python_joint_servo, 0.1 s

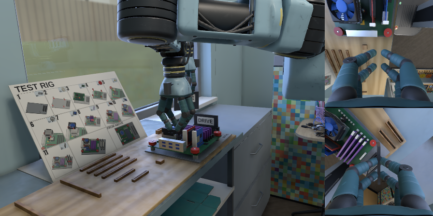R joints 101 29 -99 92 -82 87 -74, 493 -91 177, 1 -1 -100, 72 -70 2, 0, tips 18 -8 130, 19 8 130, -19 8 131, -19 -8 130. L joints 103 55 -106 126 -87 83 -108, 375 176 133, -2 2 -100, -100 -3 2, 8, tips 19 12 131, 19 -13 131, -19 -13 131, -19 13 131. Torso joints 680. Base. Camera -4 783 342, 56 -80 -22, -82 -56 -5
right.servo_j([1.765, 0.504, -1.720, 1.604, -1.423, 1.512, -1.287])
right.gripper.move(0.000)
right.move_thumb(0.018, -0.008, 0.130)
right.move_index(0.019, 0.008, 0.130)
right.move_middle(-0.019, 0.008, 0.131)
right.move_ring(-0.019, -0.008, 0.130)
left.servo_j([1.792, 0.959, -1.849, 2.206, -1.517, 1.444, -1.885])
left.gripper.move(0.008)
left.move_thumb(0.019, 0.012, 0.131)
left.move_index(0.019, -0.013, 0.131)
left.move_middle(-0.019, -0.013, 0.131)
left.move_ring(-0.019, 0.013, 0.131)
torso.move(0.680)
base.move(0.000, 0.000, 0.000)

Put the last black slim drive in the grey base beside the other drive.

right.servo_j([1.798, 0.569, -1.747, 1.784, -1.412, 1.499, -0.717])
right.move_thumb(0.019, 0.014, 0.117)
right.move_index(0.019, -0.025, 0.106)
right.move_middle(-0.019, -0.026, 0.106)
right.move_ring(-0.019, 0.026, 0.105)
left.servo_j([1.791, 0.958, -1.850, 2.206, -1.519, 1.443, -1.884])
left.gripper.move(0.009)
left.move_index(0.019, -0.012, 0.131)
